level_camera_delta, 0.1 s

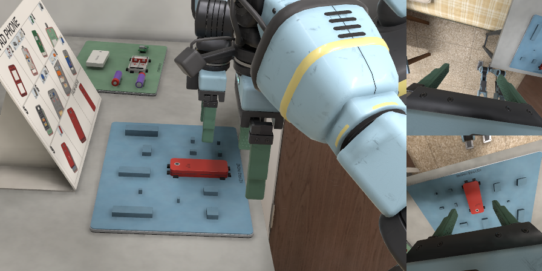R 42 558 1162, -2 100 -1, 3 -1 -100, 80. L 83 391 718, 0 100 0, -2 0 100, 110. Base. Camera 1467, 3 45 89, 100 -6 0

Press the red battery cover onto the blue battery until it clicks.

R500477500500500500500 L500500500 B500500500
